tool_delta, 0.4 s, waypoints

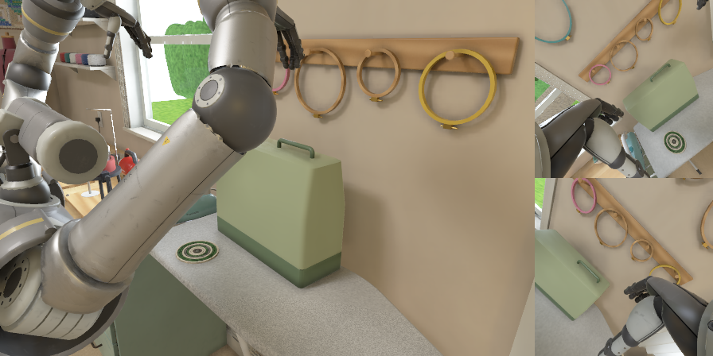R 4 33 717, 0 100 0, 75 0 66, 81, tips 13 -10 103, 18 89 104, 3 90 105, -11 90 102, -24 88 86. L -322 21 906, 0 100 0, -75 0 -66, 81, tips 13 10 103, 18 -89 104, 3 -89 105, -11 -90 102, -24 -88 86. Camera 1478, 0 34 94, 100 -1 0

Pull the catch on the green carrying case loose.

R500512541502500500500 L500448563489500500500
